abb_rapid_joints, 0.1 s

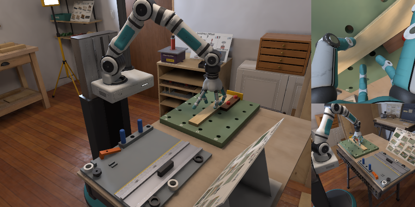R joints -28 30 99 2 47 26, 554 272 941, 3 5 -100, 100 1 3, 59, tips 0 -37 147, 113 -37 129, 22 30 147, -23 31 147, -113 -36 129. Torso joints 670. Base. Camera 1155 -700 1523, -65 60 -46, 70 72 -5
MoveAbsJ [-27.9,30.4,99.3,2.4,47.2,25.8], vmax, fine, tool0;
g_MoveTo 59.3;
Set_thumb [0.0,-36.8,146.7];
Set_index [112.8,-36.5,129.2];
Set_middle [22.3,30.5,146.9];
Set_ring [-22.7,31.1,146.5];
Set_little [-113.1,-36.3,129.1];
Set_torso [670.1];
Set_base [0.0,0.0,0.0];

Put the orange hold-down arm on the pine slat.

MoveAbsJ [-27.0,23.1,103.9,2.2,44.7,32.5], vmax, fine, tool0;
g_MoveTo 48.1;
Set_thumb [0.0,-32.5,146.7];
Set_index [112.5,-36.3,129.8];
Set_middle [19.1,26.1,146.8];
Set_ring [-18.3,25.2,146.5];
Set_little [-113.5,-36.4,128.6];
